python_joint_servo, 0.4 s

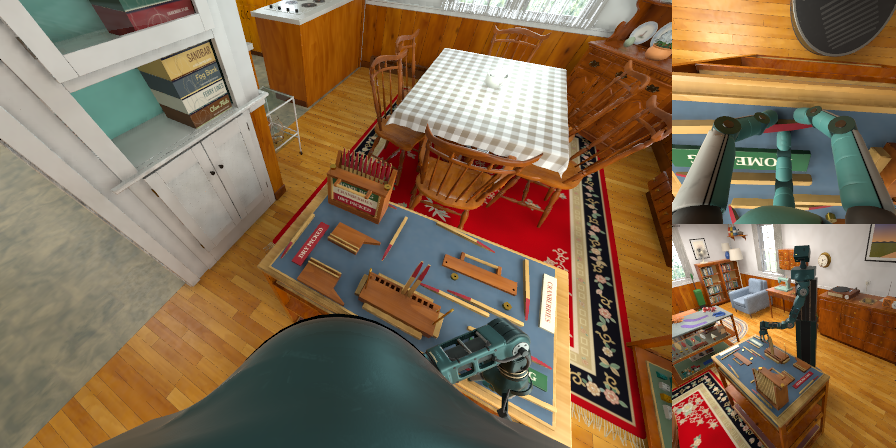R joints 71 16 83 -38 -87 -108, 154 -410 885, 0 0 -100, 82 58 0, 22, tips 0 -18 153, 19 11 154, -16 9 153. Torso joints 793. Base. Camera 103 3 1679, 59 1 -81, 1 -100 0
arm.servo_j([1.231, 0.285, 1.441, -0.665, -1.518, -1.883])
arm.gripper.move(0.022)
arm.move_thumb(0.000, -0.018, 0.153)
arm.move_index(0.019, 0.011, 0.154)
arm.move_middle(-0.016, 0.009, 0.153)
torso.move(0.793)
base.move(0.000, 0.000, 0.000)

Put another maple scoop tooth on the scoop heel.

arm.servo_j([1.230, 0.284, 1.436, -0.667, -1.510, -1.877])
arm.gripper.move(0.000)
arm.move_thumb(0.000, -0.010, 0.152)
arm.move_index(0.013, 0.008, 0.152)
arm.move_middle(-0.014, 0.008, 0.152)
